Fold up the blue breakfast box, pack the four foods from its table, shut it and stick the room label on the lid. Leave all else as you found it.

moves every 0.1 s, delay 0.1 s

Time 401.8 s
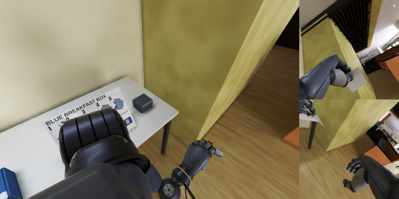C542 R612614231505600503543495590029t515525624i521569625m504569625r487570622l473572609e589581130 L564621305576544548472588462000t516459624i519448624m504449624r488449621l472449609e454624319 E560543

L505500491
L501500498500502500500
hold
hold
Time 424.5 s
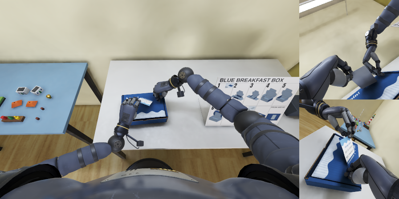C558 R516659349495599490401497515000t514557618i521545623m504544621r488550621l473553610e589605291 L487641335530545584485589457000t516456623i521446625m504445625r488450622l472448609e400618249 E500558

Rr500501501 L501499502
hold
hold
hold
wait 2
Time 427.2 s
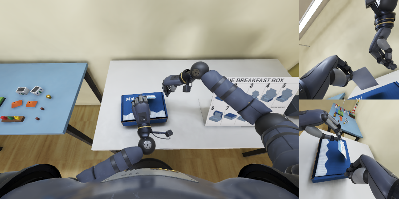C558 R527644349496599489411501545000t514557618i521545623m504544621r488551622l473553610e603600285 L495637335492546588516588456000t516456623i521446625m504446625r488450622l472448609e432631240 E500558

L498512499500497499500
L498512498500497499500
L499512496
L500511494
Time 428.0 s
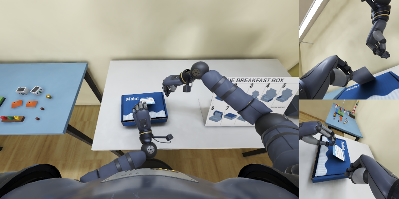C558 R527644349496599489411501545000t514557618i521545623m504544621r488551622l473553610e603600285 L494647331489546588519588457000t516456623i521446625m504446625r488450622l472448609e435631238 E500558

L501511493
L500511494499500499500
L500512494
L500512495499500500500
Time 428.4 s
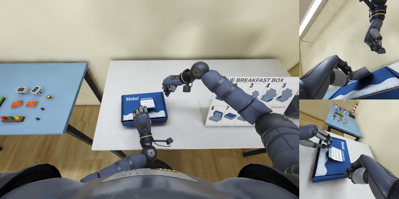C558 R527644349496599489411501545000t514557618i521545623m504544621r488551622l473553610e603600285 L494652328490547588520587455000t516456623i521446625m504446625r488450622l472448609e435631237 E500558

L501512496
L501511497
L501507498
hold
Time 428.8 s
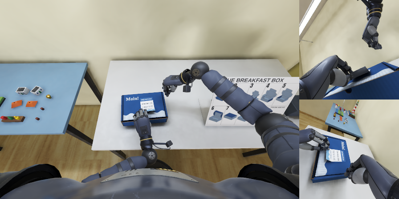C558 R527644349496599489411501545000t514557618i521545623m504544621r488551622l473553610e603600285 L495657327490548587519587455000t516456623i521446625m504446625r488450622l472448609e436631237 E500558

hold
hold
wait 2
L500499499
hold
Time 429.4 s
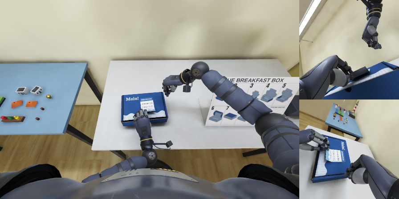C558 R527644349496599489411501545000t514557618i521545623m504544621r488551622l473553610e603600285 L495657326490548587519587455000t516456623i521446625m504446625r488450622l472448609e436631237 E500558

hold
hold
R486503502500494501500
R471506505500487502500
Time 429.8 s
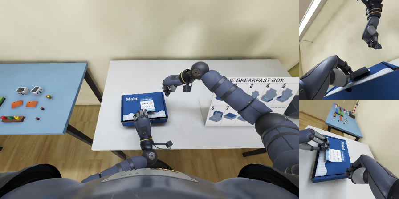C558 R526645349496599489410501544000t514557618i521545623m504544621r488551622l473553610e601601287 L494657326490548587519587455000t516456623i521446625m504446625r488450622l472448609e436631237 E500558

R465507506500484502500
R465507506501484501500
R466508505502484501500
R468510503501484502500
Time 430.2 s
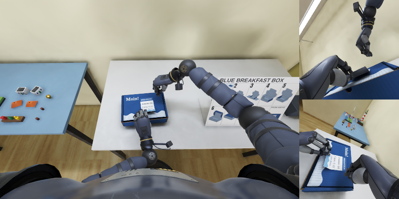C558 R511648351496599489402499522000t514557618i521545623m504544621r488551622l473553610e586602295 L495657326490548587519587455000t516456623i521446625m504446625r488450622l472448609e436631236 E500558

R470519501501485502500
R474527499501487502500
R484524498500493501500
R495515498500498500500
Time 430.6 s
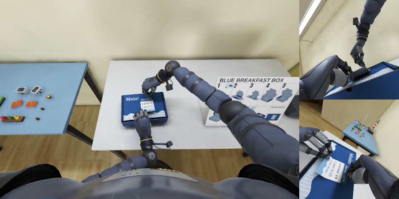C558 R499657352496599489400496500000t514557618i521545623m504544621r488551622l473553610e573603299 L495657326490548587519587455000t516456623i521446625m504446625r488450622l472448609e436631237 E500558

R500507499
R502505498
R503505494
R503505489
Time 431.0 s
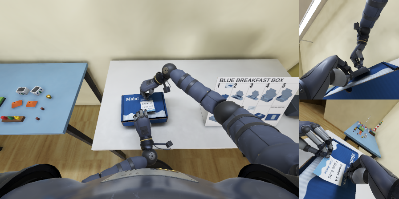C558 R498659352495599490400495500000t514557618i521545623m504544621r488549621l473553610e573604299 L495657326490548587519587455000t516456623i521446625m504446625r488450622l472448609e436631237 E500558

R504504486
R504504485
R503504486
R503504486
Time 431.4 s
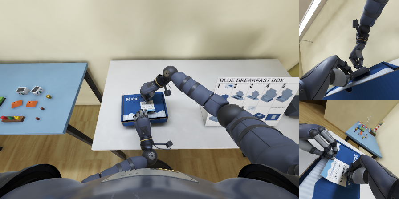C558 R498659347496599490400495500000t514557618i521545623m504544621r488548620l473553610e577606296 L495656326490548587519587455000t516456623i521446625m504446625r488450622l472448609e436631237 E500558

R503504486
R503504486
R502506487
R502508489
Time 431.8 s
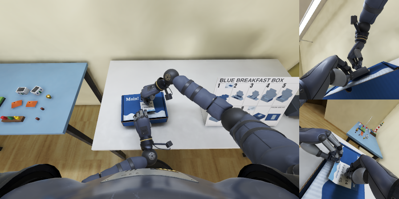C558 R499659341495599490400495500000t514557618i521545623m504544621r488548620l473553610e580607293 L494657326490548587519587455000t516456623i521446625m504446625r488450622l472448609e436631237 E500558

R502509493
hold
R502508496 L500500500
hold
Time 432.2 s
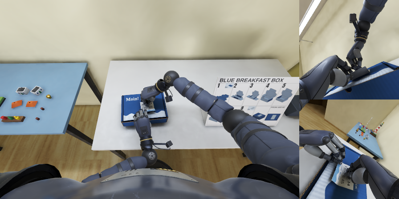C558 R499659341495599490400495500000t514557618i521545623m504544621r488548620l473553610e580608293 L494657327490548587519587455000t516456623i521446625m504446625r488450622l472448609e436631237 E500558

Lt501490496i500508497m500504498
L500498500t500497499i500503499m500502499
L500497501t500501500i500499500m500499500r500499500l500499500
L500496501t500502500i499498500m500498500r500497500l500497500
